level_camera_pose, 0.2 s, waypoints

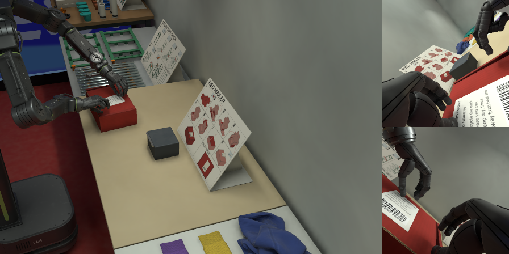R -353 1129 1616, 56 79 26, 71 -62 34, 23, tips 13 21 104, 20 57 105, 5 57 105, -8 34 56, -17 33 50. L -299 1132 1745, 34 90 -28, -70 44 57, 19, tips 11 -24 104, 18 -56 105, 3 -56 105, -10 -56 102, -23 -58 91. Base. Camera 1241, 2 60 80, 100 -4 0
R412782654556579526571438534023t500500500i500500500m500500500r500500500l500500500 L425783686534590472430544557019t500500500i500500500m500500500r500500500l500500500 B500500500

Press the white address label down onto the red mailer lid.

R413772649556579526571438534052t500483500i500517500m500517500 L422773690534590472430544557063t495534497i500484500m500483500r500485500l500484500
